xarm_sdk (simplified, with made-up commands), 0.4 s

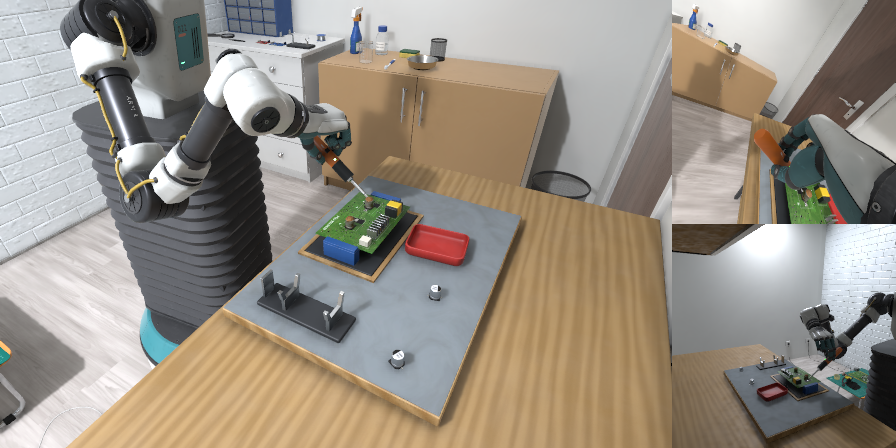R 495 -135 139, 2 38 -93, 42 84 35, 17, tips 16 29 125, 21 61 126, 5 61 125, -10 40 66, -22 39 60. Base. Camera 793 -788 475, -33 75 -58, 92 39 -1
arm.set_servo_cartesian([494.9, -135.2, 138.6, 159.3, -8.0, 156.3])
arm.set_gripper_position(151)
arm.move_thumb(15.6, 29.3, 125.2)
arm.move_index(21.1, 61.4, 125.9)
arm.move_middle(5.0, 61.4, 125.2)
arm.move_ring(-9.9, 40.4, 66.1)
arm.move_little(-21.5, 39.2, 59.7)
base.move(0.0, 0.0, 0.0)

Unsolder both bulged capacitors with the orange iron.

arm.set_servo_cartesian([493.7, -146.9, 139.8, 159.3, -8.0, 156.3])
arm.set_gripper_position(18)
arm.move_thumb(16.1, 47.7, 120.0)
arm.move_index(20.6, 52.1, 123.3)
arm.move_middle(4.9, 53.3, 121.7)
arm.move_ring(-10.0, 40.8, 66.2)
arm.move_little(-21.2, 39.3, 60.2)
base.move(0.0, -0.1, 0.0)
